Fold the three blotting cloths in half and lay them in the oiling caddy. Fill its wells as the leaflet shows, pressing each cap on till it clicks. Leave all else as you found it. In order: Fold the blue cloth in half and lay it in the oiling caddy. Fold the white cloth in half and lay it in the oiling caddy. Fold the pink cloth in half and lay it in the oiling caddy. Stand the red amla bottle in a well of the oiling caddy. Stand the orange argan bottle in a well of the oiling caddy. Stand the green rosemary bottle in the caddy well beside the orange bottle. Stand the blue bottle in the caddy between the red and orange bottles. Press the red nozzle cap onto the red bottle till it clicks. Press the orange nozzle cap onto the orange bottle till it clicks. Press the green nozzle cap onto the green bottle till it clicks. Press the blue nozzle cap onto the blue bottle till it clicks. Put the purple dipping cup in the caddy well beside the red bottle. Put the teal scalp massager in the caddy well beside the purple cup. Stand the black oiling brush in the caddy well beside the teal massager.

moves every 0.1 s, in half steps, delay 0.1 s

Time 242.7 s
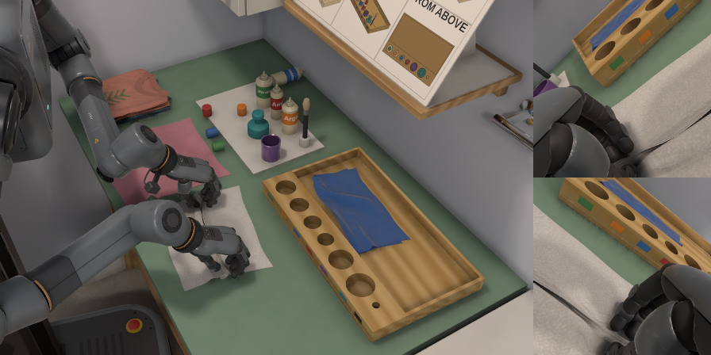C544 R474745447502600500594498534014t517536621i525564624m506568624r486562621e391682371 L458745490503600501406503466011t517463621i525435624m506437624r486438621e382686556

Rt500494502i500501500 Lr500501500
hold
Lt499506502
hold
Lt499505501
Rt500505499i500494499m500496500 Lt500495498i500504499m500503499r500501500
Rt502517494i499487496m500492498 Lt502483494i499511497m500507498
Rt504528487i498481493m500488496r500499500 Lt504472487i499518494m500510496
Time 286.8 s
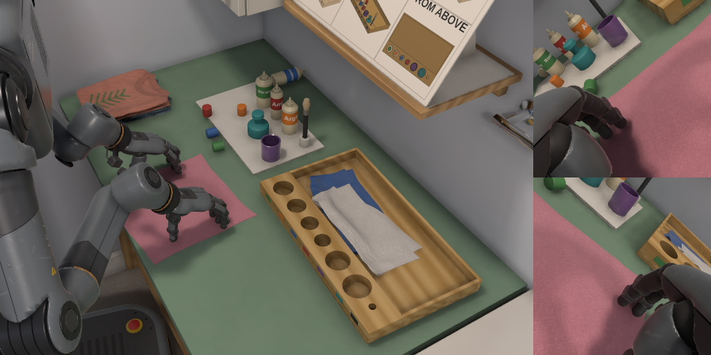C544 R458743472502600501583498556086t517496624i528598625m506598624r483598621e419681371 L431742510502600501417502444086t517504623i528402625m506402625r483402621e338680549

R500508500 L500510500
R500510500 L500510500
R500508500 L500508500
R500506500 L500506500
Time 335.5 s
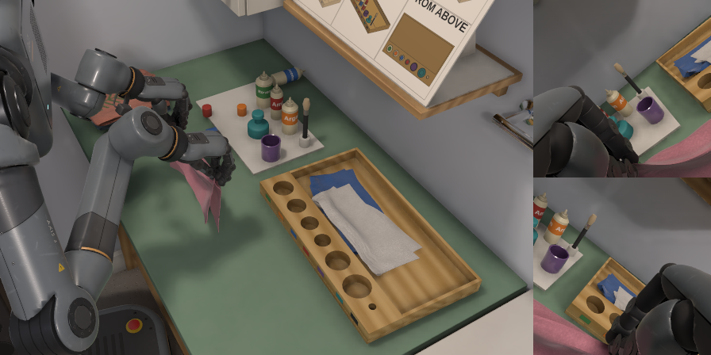C544 R471706473516598509586482548000t516543623i524549625m506549624r487547621e425677369 L448706513516598509414518453000t517462623i524450625m506451623r487453621e349685549

R532488481 L534486481502500496500e542520483
R538486477502502496500 L537484478502500496500
R540484477504500495500 L540486476502500494500
R540486477504500495500 L542486476502500494500
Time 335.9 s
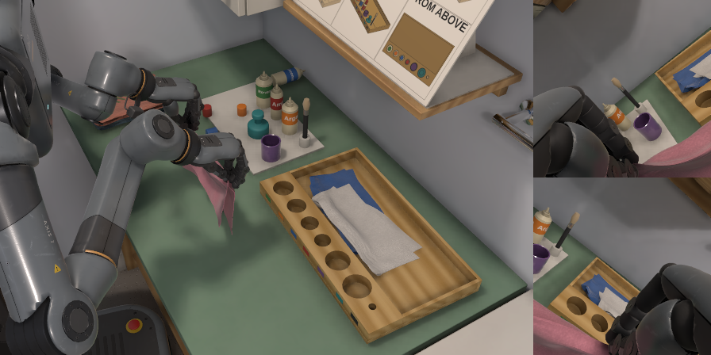C544 R479703468519598510586479547000t516543623i524549625m506549624r487547621e426673366 L457703508519598510414521453000t517462623i524450625m506451623r487453621e358689546

R541490478502502494500 L541488478502502496500
R541492480502502496500 L543490481502502496500
R543492481502500496500 L544492483502500494500
R543494481502500494500e510478487 L542494483502500494500
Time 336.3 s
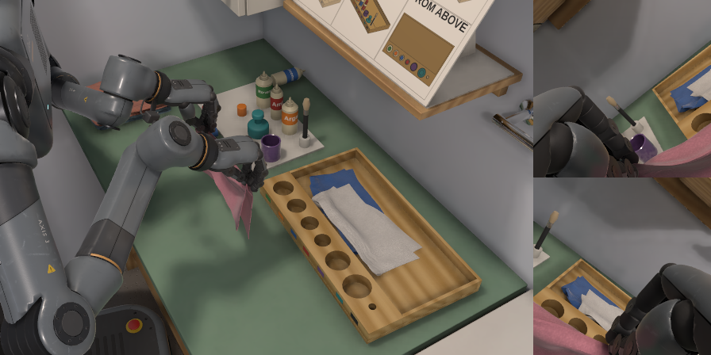C544 R488700464522597512585475546000t516543623i524549625m506549624r487547621e427669362 L466700504522597512415525454000t517462623i524450625m506451623r487453621e368692541

R543496481502502494500 L542496483502500494500
R544498483502502494500 L544496483502502494500
R545498486502500494500 L545496486502502496500e544500492
R545496486502500494500 L546496489502500496500
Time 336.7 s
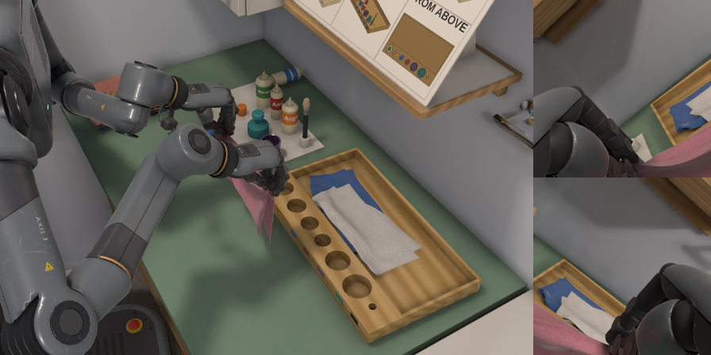C544 R498699460526596513585471545000t516543622i524549625m506549624r487547621e429665359 L476699500525596513415529455000t517462623i524450625m506451623r487453621e377693537

R547496487 L548496489502500494500
R547498487503500497500 L547498487502500494500
R546498489504500495500 L547498487502500494500
R546500489502502494500 L548498489502502494500e547488506
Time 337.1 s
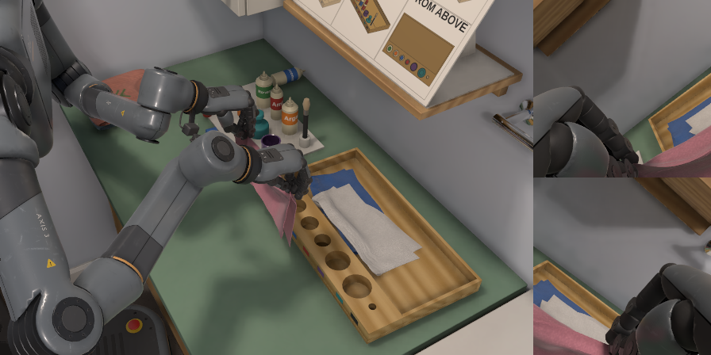C544 R509699457528595515584468544000t516543622i524549625m506549624r487547621e431663359 L487699497528595515416532455000t517461623i524450625m506451623r487453621e387693534

R548498489502502494500 L547498491502502494500e553482518
R547498491502500494500 L548498494e546484508
R547500491502500496500 L548498494502500496500e540488497
R547500491502502494500t506532482 L547498491502500494500e542486502
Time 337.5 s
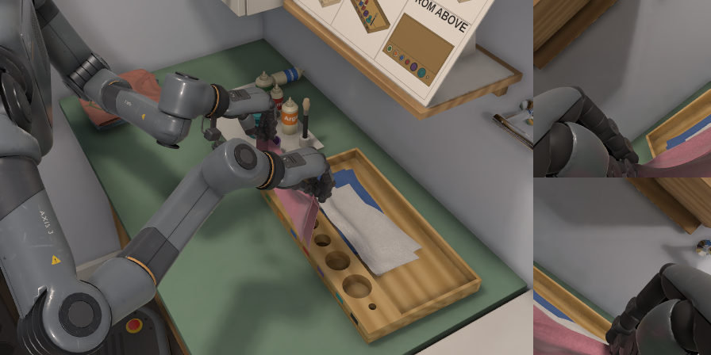C544 R518698455532593517583464543000t516543622i524550625m506548624r487547621e434663360 L496699495531594516417535457000t517461623i524450625m506451623r487453621e397690535

R548500489502502494500 L547500491502500494500e546480508
R550500490502500494500 L549500492502502494500e543478505
R549502492504500495500 L551502493502502494500e544476503
R549504492504500495500 L551502493502500494500e547474506
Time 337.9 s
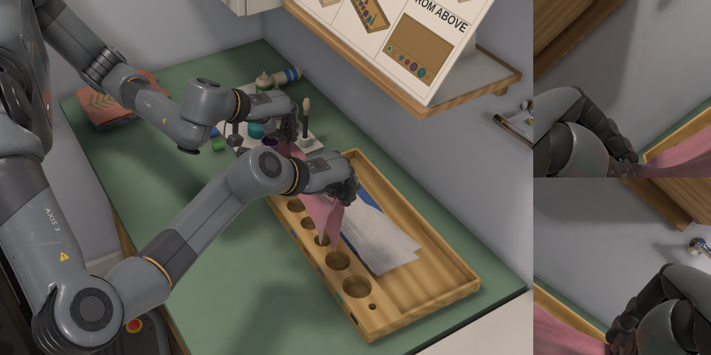C544 R530698452535592518581460542000t516544622i524550625m506548623r487547621e437663362 L508699493535592518418539458000t517461623i524450625m506451623r487453621e407686536

R547506496502500494500 L547504496502500494500e538478503
R541508500502502494500 L543506500500502494500
R531512504502502496500 L533510505
R522514509 L520514508501500498500
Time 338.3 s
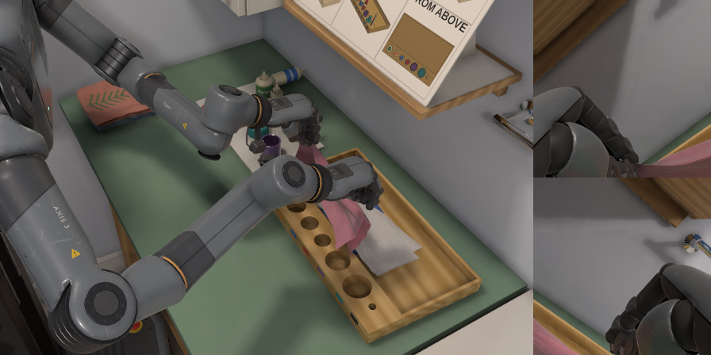C544 R540700452538590520580457541000t516545622i524550625m506548623r487547621e441665366 L519700492538590520420543459000t517461623i524450625m506451623r487453621e416681535

R514514508 L512516507501500498500
R508514506 L508514506
R503508503t504519492i499487494m500497498r500504500
hold
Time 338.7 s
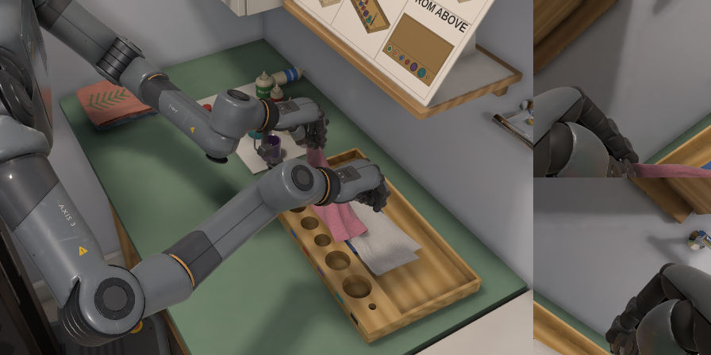C544 R543703453539590520580456541000t516545622i524550625m506548623r487547621e442667369 L522703494539590520420544459000t517461623i524450625m506451623r487453621e417681535

Rt504520491i499486493m500496498 L500500500
Rt503518492i499487494m500497498
R500500500t502512494i499490496m500498499
Rt501507496i499493497m500500499
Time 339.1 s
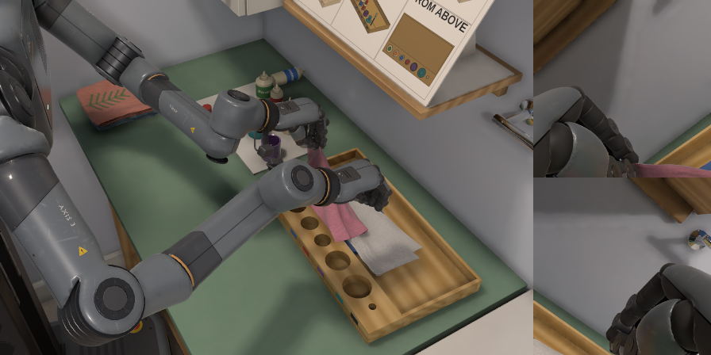C544 R543703453539590520580456541000t517545622i524552625m506549624r487551621e442667370 L522703494539590520420544459000t517461623i524450625m506451623r487453621e417681535

Rt500501499i500497499m500502501
Rt500498500i500498499
Ri500499499m500502501
hold
Ri500499500
hold
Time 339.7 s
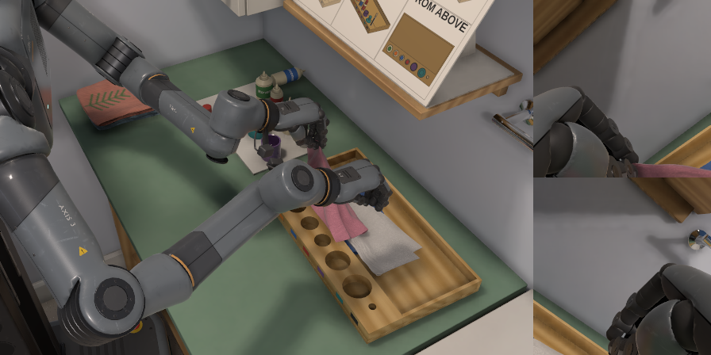C544 R543703453539590520580456541000t516542622i524553625m506551624r487551621e442667370 L522703494539590520420544459000t517461623i524450625m506451623r487453621e417681535

hold
Ri500498499
hold
hold
Rm500499500
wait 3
Ri500498500
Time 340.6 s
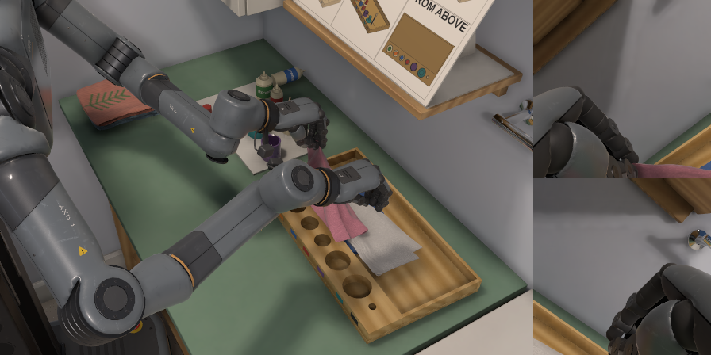C544 R543703453539590520580456541000t516541622i524553625m506551625r487551621e442667370 L522703494539590520420544459000t517461623i524450625m506451623r487453621e417681535

hold
Rt500502499
hold
Ri500498499
Rt500502500
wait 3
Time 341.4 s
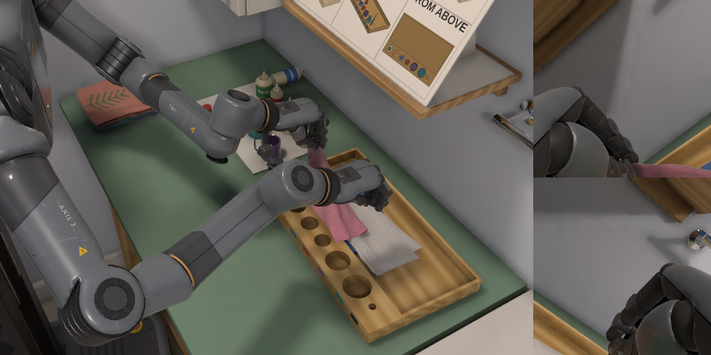C544 R543703453539590520580456541000t516541623i524552625m506551625r487551621e442667370 L522703494539590520420544459000t517461623i524450625m506451623r487453621e417681535

hold
hold
hold
hold
hold
hold
hold
Rt500502499i500497499
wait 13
R503498493502500501500t501501500i500499500m500501500r500502500 L499496497
R507496483506500502500t500490502i501511502m500512502r499513502 L500490496500502500500
R510496472508500506500t500472502i502523502m500526502r498525502 L500484494
R513496464510498506500t500464501i504538500m500535500r497534500 L501480492500504500500
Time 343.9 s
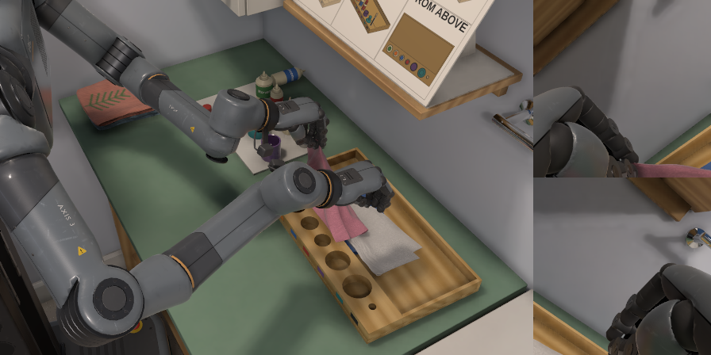C544 R544703452538590521581456540000t516540623i524554625m506553625r487554622e442666369 L522703493539590519420544460000t517461623i524450625m506451623r487453621e417680535

R512498455514498508500i503528498m500525498 L502476486499504502500
R510498450517500511500i502517498m500515498 L501472483499504502500
R507498447517500511500m500507499r499506499 L499468480500506500500e513490501
R504500450515500511500 L499468480500506500500e520482510
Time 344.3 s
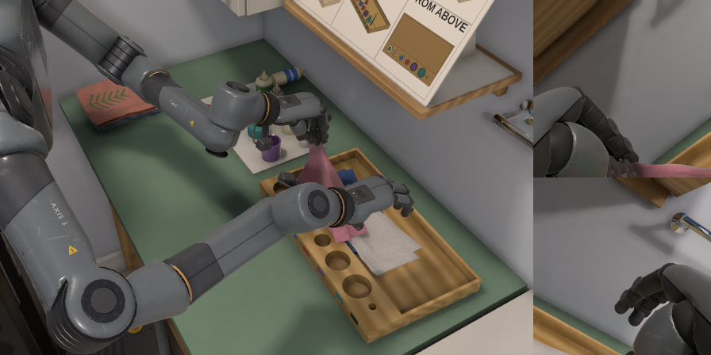C544 R546702443532589531583458536065t516506624i527588625m506586625r484587622e441660363 L522697490539590518418543462000t517461623i524450625m506451623r487453621e418680534

R499500454517500511500 L499468480499506502500e525478513
R494500456519500512500 L498468478499506502500e519484506
R488504456522500515500 L495466474500508500500e514490497
R484508455525500517500 L494464467500510500500
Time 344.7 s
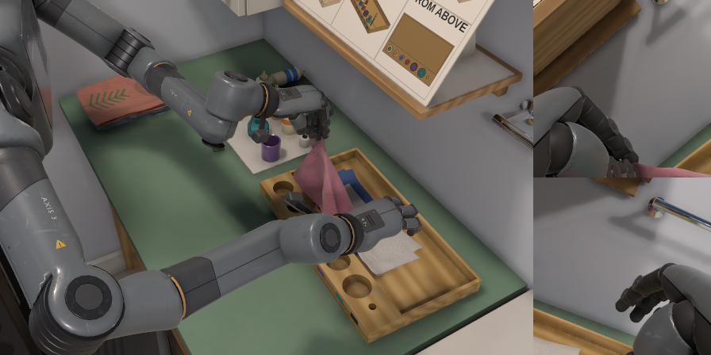C544 R546702432525587543586460531070t516504624i527590625m506590625r484590621e440651356 L522690486539591516416542466000t517461623i524450625m506451623r487453621e423676536

R479508452525500517500 L495464465500510500500
R474512453525498517500 L494464463500510500500e520482498
R473512456525498517500 L491466464500510500500e526474506
R468514461525500517500 L490466468500510500500e519478501
